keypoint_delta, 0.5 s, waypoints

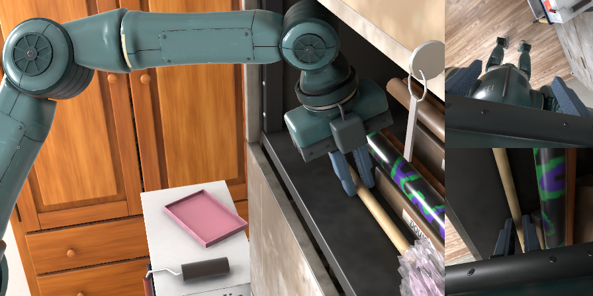R 150 415 623, 32 95 6, 93 -32 19, 13. L -411 280 847, 0 100 0, 84 0 -55, 110. Camera 1732, -2 50 87, 100 5 0

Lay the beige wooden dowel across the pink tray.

R473489494505498502496501500 L503500500500501500500500500
